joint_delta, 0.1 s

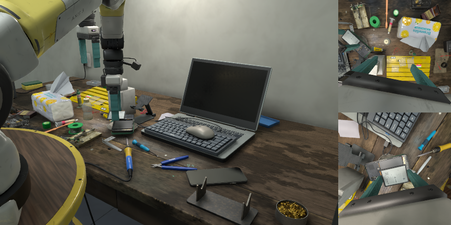R joints -30 65 24 72 -34 57 -83, 556 288 75, 0 0 -100, -56 -83 0, 83. L joints 32 37 -4 74 -5 64 -34, 580 531 219, 0 0 -100, 0 100 0, 110. Camera 89 -597 433, 59 73 -34, 78 -63 0

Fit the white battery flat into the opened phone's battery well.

R494516496491497490505495
